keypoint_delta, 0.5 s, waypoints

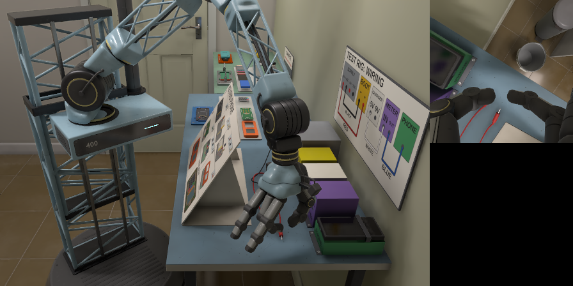R 176 611 671, 8 98 -18, -87 -2 -50, 18, tips 0 -22 158, 30 125 157, 0 20 160, -30 125 157. Base. Camera 683, 0 49 87, 100 -1 0

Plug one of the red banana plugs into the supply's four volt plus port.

R511540497486502497469500517t500500500i500500500m500500500r500500500 B500500500
